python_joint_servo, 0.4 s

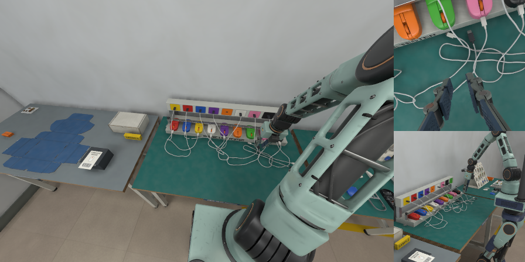R joints 34 29 16 120 -10 23 -11, 468 -149 159, 17 0 -98, -2 -100 -1, 27. Torso joints 438. Base. Camera -3 145 771, 64 9 -76, 14 -99 0
arm.servo_j([0.596, 0.511, 0.271, 2.086, -0.173, 0.402, -0.197])
arm.gripper.move(0.027)
torso.move(0.438)
base.move(0.000, 0.000, 0.000)

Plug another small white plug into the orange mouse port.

arm.servo_j([0.591, 0.509, 0.269, 2.087, -0.174, 0.401, -0.193])
base.move(0.000, -0.022, -0.002)
